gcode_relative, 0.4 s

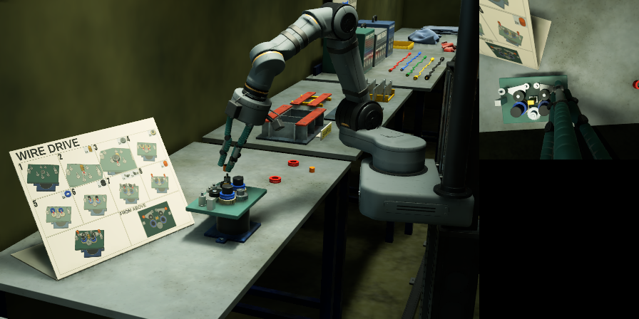R 503 105 153, 34 -3 -94, 44 -88 18, 18. Base. Camera 180 1736 699, 17 -94 -31, -98 -18 1

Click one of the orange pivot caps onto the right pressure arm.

G91 G1 X0.0 Y-0.1 Z-2.1 A0.0 B0.0 C0.0 S9.4
